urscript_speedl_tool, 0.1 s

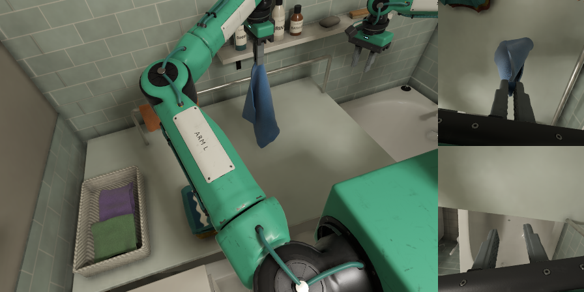R 420 514 773, -1 100 1, -57 -1 82, 36. L 70 416 718, 0 100 -1, -29 1 96, 9. Base. Camera 820, -10 74 67, 99 13 0

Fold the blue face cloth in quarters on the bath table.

speedl(in_tool([0.000, 0.000, 0.000, 0.00, 0.00, 0.00]), a=5) # right
rq_move(172) # right
speedl(in_tool([0.000, 0.000, 0.000, 0.00, 0.00, 0.00]), a=5) # left
rq_move(241) # left
set_base([0.000, 0.000, 0.00])
